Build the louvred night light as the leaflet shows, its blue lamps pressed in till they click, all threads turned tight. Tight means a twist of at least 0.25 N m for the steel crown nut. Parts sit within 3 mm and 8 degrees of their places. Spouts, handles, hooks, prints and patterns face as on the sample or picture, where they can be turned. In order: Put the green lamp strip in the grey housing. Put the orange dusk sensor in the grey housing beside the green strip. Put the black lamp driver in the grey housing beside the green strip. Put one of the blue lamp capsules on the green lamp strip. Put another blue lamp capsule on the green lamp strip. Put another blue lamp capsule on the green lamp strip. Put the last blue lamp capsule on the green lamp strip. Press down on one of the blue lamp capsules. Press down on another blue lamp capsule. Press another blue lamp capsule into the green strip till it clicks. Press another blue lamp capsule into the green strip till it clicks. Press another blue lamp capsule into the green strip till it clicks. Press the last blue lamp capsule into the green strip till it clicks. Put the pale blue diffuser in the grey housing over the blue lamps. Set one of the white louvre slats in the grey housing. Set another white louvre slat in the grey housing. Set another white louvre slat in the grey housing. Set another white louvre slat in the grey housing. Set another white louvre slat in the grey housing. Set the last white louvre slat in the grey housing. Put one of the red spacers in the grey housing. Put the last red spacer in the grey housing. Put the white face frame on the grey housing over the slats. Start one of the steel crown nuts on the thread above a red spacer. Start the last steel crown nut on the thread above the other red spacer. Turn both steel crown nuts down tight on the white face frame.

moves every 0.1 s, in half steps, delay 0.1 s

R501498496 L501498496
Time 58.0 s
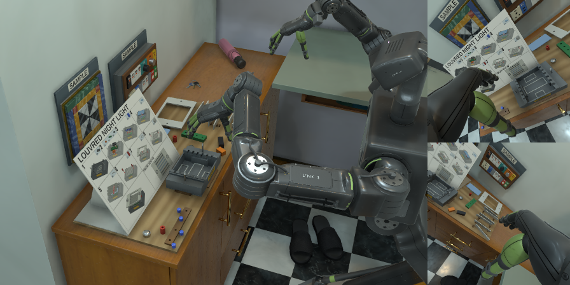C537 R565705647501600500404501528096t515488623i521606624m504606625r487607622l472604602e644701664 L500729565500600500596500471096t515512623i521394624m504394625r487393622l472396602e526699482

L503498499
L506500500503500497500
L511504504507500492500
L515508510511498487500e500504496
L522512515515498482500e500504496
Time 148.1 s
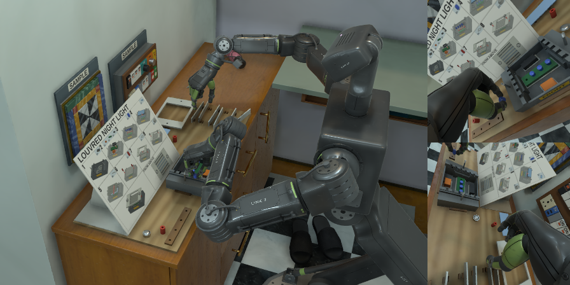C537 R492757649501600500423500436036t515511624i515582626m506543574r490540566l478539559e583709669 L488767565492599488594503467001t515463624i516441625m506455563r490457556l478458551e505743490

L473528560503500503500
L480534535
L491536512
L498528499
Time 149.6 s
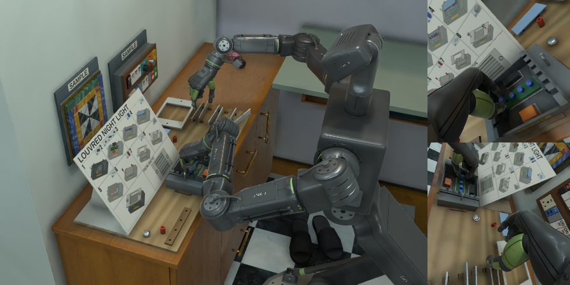C537 R492757649501600500423500436036t515511624i515582626m506543574r490540566l478539559e583709669 L484778579491599489594505467001t515463624i516441625m506455563r490457556l478458551e507746500

hold
L501498496502500501500
L501498496506500500500
L502498494508500501500
L502500494507500503500
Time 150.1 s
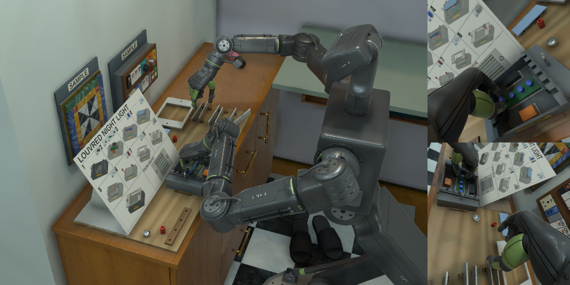C537 R492757649501600500423500436036t515511624i515582626m506543574r490540566l478539559e583709669 L484778579491599492594506467001t515463624i516441625m506455563r490457556l478458551e507746499

L503506497
L503510499
L501510498
L501508498
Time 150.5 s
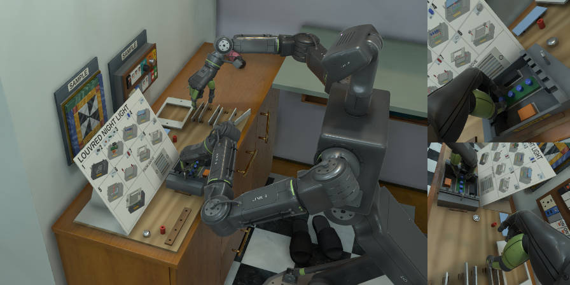C537 R492757649501600500423500436036t515511624i515582626m506543574r490540566l478539559e583709669 L484780579490599494594508467001t515463624i516441625m506455563r490457556l478458551e508748497

L501504496
hold
L501500498
L501500498
Lt501491497i501509497
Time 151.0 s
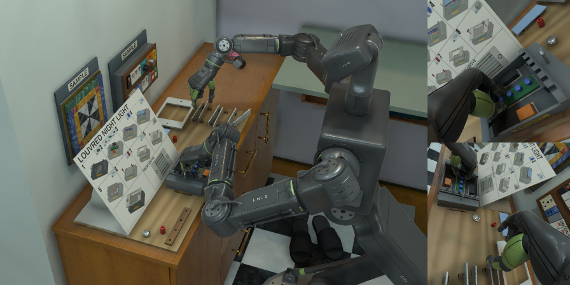C537 R492757649501600500423500436036t515511624i515582626m506543574r490540566l478539559e583709669 L484781579490599494594508467000t516463624i516441625m506455563r490457556l478458551e508749497

Lt500497499i500503499
Lt500501500i500499500
Lt500503500i500497500
Lt500504500i500496500
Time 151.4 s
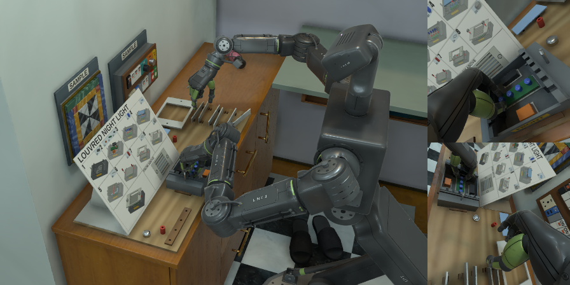C537 R492757649501600500423500436036t515511624i515582626m506543574r490540566l478539559e583709669 L484781579490599494594508467002t515464624i516439625m506455563r490457556l478458551e508749497

Li500497500
Li500499500
Li500501500
L501494498
L501476498
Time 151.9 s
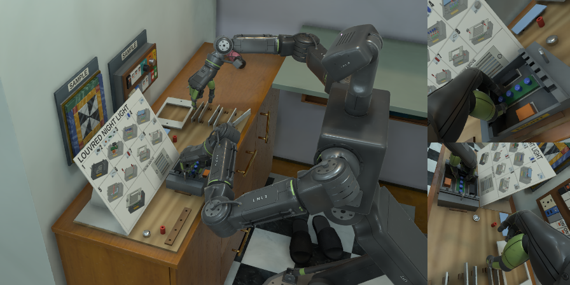C537 R492757649501600500423500436036t515511624i515582626m506543574r490540566l478539559e583709669 L484781579490599494594508467007t515468624i516437625m506455563r490457556l478458551e508749497

L503456499e488478504
L503452499t500502500i499500500m500501505r500500503l500502504
L501460498i500499500m500501504r500501504l500501503
L501476498t500502500i500499500m500501507r500502507l501502506
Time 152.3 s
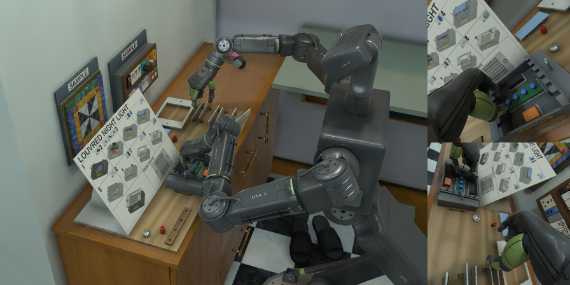C537 R492757649501600500423500436036t515511624i515582626m506543574r490540566l478539559e583709669 L484772579490599494594508467008t515469624i515437625m506456566r490458559l478460554e506744498

Lm500500503l500500503
Lm500502505r500499503l500500503
Li499500500m500501504r500500502l500500502
Lm500499502r500500502
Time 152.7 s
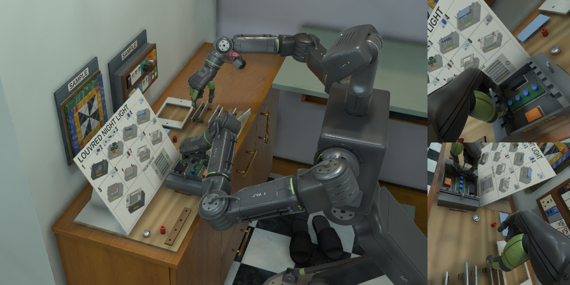C537 R492757649501600500423500436036t515511624i515582626m506543574r490540566l478539559e583709669 L484771579490599494594508467008t515470624i516436625m506457570r490459563l478460557e506744498

Lt514495500i499489501m500498507
Lt538478492i498460497m498490531r500501516l501501505
Lt549460477i506438485m497451553r496476548l497494530
Lt536446462i511437473m497401529r492425549l488459545
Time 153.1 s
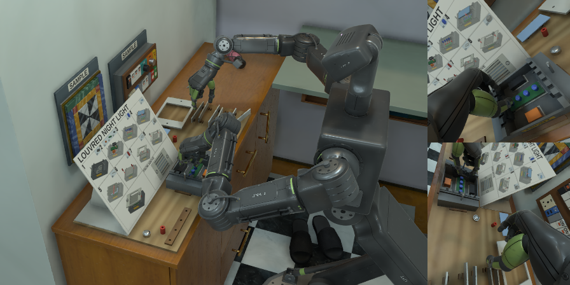C537 R492757649501600500423500436036t515511624i515582626m506543574r490540566l478539559e583709669 L484771579490599494594508467011t541459622i514411626m506454592r490461574l479461562e506744498

Lt504444456i509463478m500405502r492403520l477426526
Lt489461468i507485488m502442481r496418484l482428500
Lt491483486i503495495m501480485r500469485l495455483
Lt500501501i499506506m500500499r501493494l500488491
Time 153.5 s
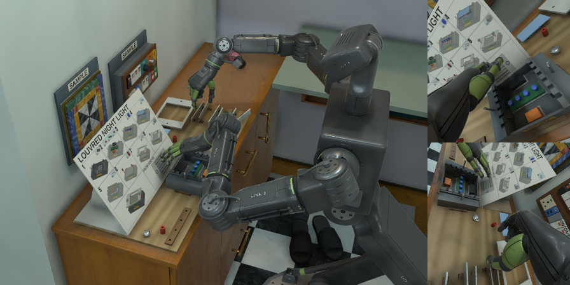C537 R492757649501600500423500436036t515511624i515582626m506543574r490540566l478539559e583709669 L484772579490599494594508467025t560398574i525361602m504353609r482362604l458388595e506744498

Lt499515510i492537524m499542518r501520512l502503502
Lt490528514i491570527m500590504r504569512l506536515
Lt476539509i495579515m502595467r507594478l515570498
Lt467544496i499553502m503560454r506574454l516569470
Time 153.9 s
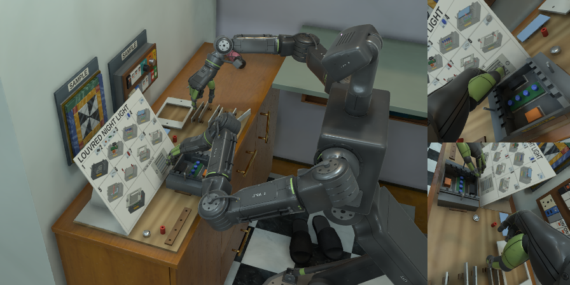C537 R492757649501600500423500436036t515511624i515582626m506543574r490540566l478539559e583709669 L484772579490599494594508467000t553416587i517409628m503419622r485407619l464403601e506744498

Lt475532494r504531453l507542458
Lt486516494i500505499l505512473
Lt494504497i500503499m500501494r500500492l504501492
L502498501t497503498i500505499m500500495r500500497l501500496
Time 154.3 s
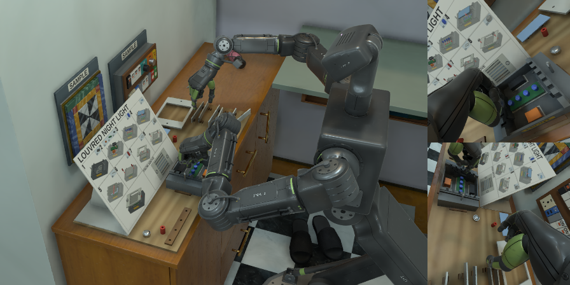C537 R492757649501600500423500436036t515511624i515582626m506543574r490540566l478539559e583709669 L484772579490599494594508467000t524453582i517446626m506456579r490460568l477462563e506744498

L507502515503500497500i500505499
L512508537505500493500i500504499
L518512554506502489500t499501500i500502499
L519514563507502488500
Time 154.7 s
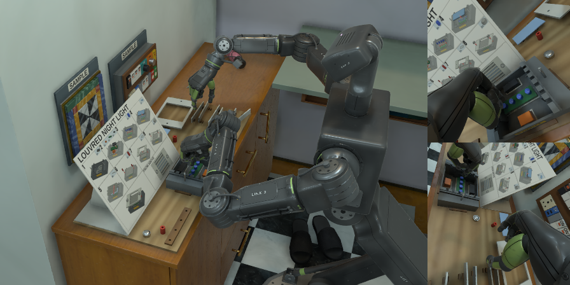C537 R492757649501600500423500436036t515511624i515582626m506543574r490540566l478539559e583709669 L485773584493600496594505467000t522455580i517452624m506456574r490460566l477461560e507745502

L517512551506500489500
L511506534505500493500
L505502515
hold
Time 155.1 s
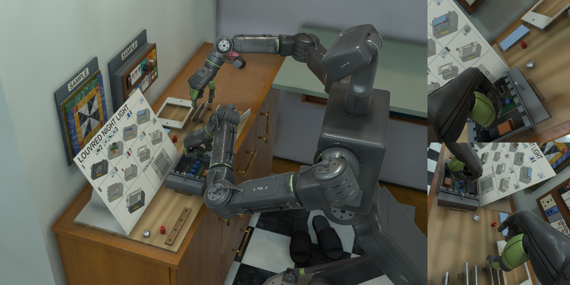C537 R492757649501600500423500436036t515511624i515582626m506543574r490540566l478539559e583709669 L489775595500600499594500467000t521456580i518454624m506456574r490460566l477461560e510746511

L501498496502500501500
hold
hold
L501506498
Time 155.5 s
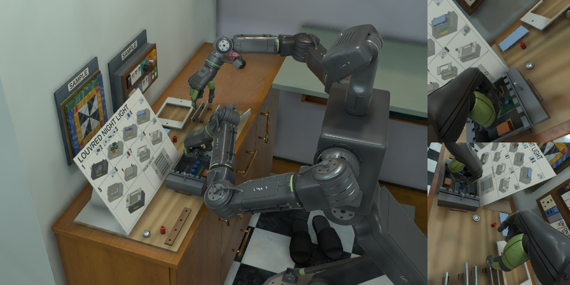C537 R492757649501600500423500436036t515511624i515582626m506543574r490540566l478539559e583709669 L489776595500600500594500466000t521456580i518454624m506456574r490460566l477461560e510746511

L501514498
L501516496
L503514497e499502497
L504514495
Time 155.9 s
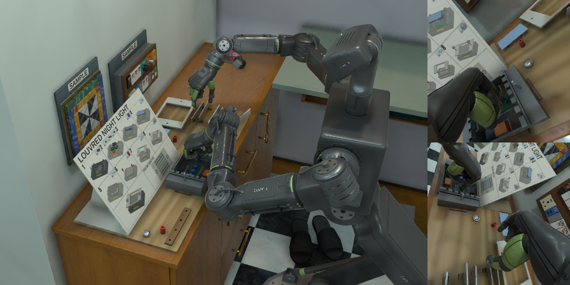C537 R492757649501600500423500436036t515511624i515582626m506543574r490540566l478539559e583709669 L489778595500600501594500467000t521456580i518455624m506456574r490460566l477461560e511747511

L507520494
L507526494
L505530493
L507534492
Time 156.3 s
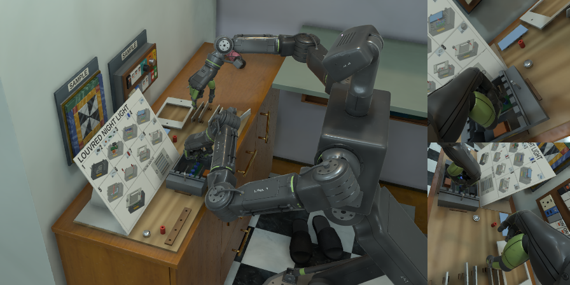C537 R493757649501600500423500436036t515511624i515582626m506543574r490540566l478539559e583709669 L489779595498600502594502466000t521456580i518455623m506456574r490460566l477461560e510747510

L508538490
hold
hold
L507526492i499495502
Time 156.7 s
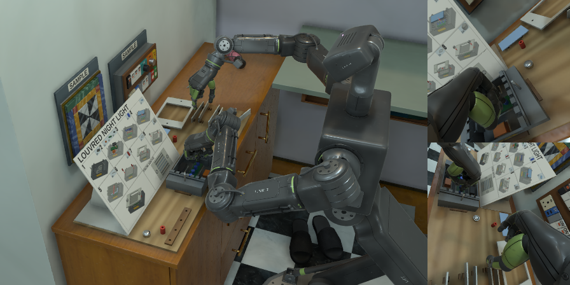C537 R493757649501600500423500436036t515511624i515582626m506543574r490540566l478539559e582709669 L488779595498600503594503467000t521457580i518456623m506456574r490460566l477461560e510748510

L506514496
L503504497i499495502
L501494496i499494502
L501488496i499493502
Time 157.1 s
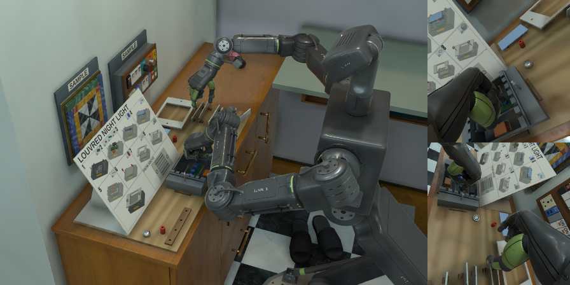C537 R492758649501600500423500436036t515511624i515582626m506543574r490540566l478539559e582709669 L489778595500600501594501467000t521456580i517454624m506456574r490460566l477461560e510747510

L501484496i499495501
L500486489i500501500
L495494479i500502499
L493500472
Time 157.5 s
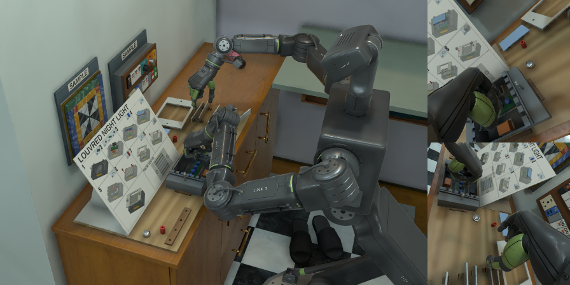C537 R492757649501600500423500436036t515511624i515582626m506543574r490540566l478539559e583709669 L488776594500600500594500467000t521456580i517451625m506456574r490460566l477461560e510746510

L493502474
L496504483
L498508493
L501510496
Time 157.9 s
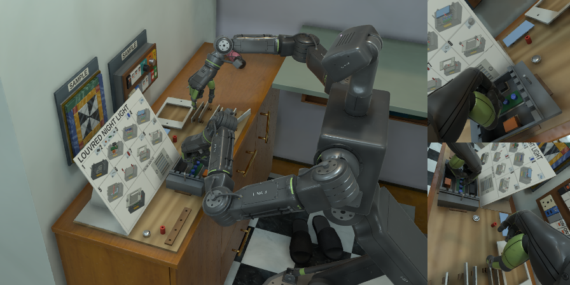C537 R492757649501600500423500436036t515511624i515582626m506543574r490540566l478539559e583709669 L487777590500600500594500466000t521456580i517452624m506456574r490460566l477461560e509747506

L504512495
L504514495i499497501
L507520494
L507526494e501504496
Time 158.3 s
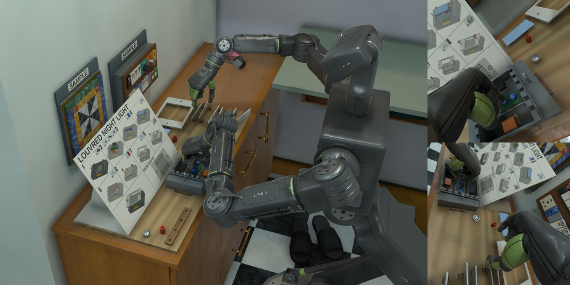C537 R493757649501600500423500436036t515511624i515582626m506543574r490540566l478539559e583709669 L487778590499600501594501467000t521456580i517451624m506456574r490460566l477461560e509748505

L507530494
L507536492
L510538491
Li500498501
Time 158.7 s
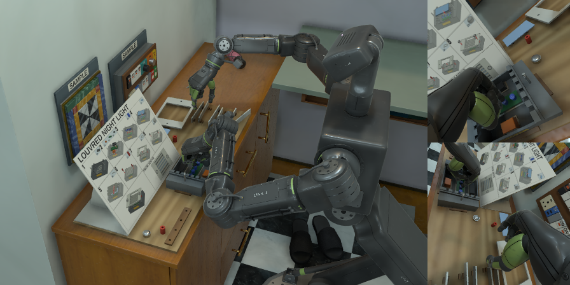C537 R493757649501600500423500436036t515511624i515582626m506543574r490540566l478539559e582709669 L486779590498600502594503467000t521456580i517451625m506456574r490460566l477461560e509748504

L510534491i500498501
L507524492i500499500
L505512493i500503499
L504502495i500504499
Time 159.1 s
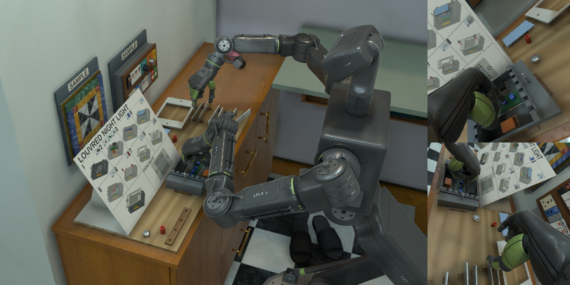C537 R492757649501600500423500436036t515511624i515582626m506543574r490540566l478539559e582709669 L487779590499600502594502467000t521456580i517451625m506456574r490460566l477461560e509748505

L503492497i500501500
L503486499i500502499
L503482499i500500499
L503486499i500499500
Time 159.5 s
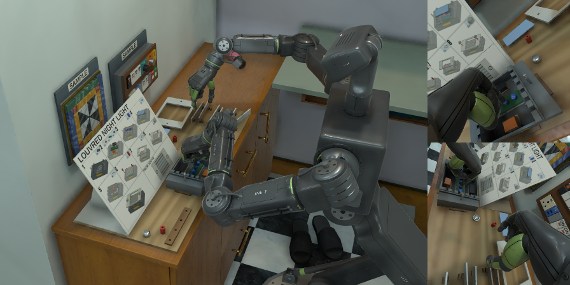C537 R492757649501600500423500436036t515511624i515582626m506543574r490540566l478539559e583709669 L487777590500600500594500466000t521456580i518455623m506456574r490460566l477461560e509747505

Li500499501
Li500501500
Li500501500
L500498496i500499501
L497498486
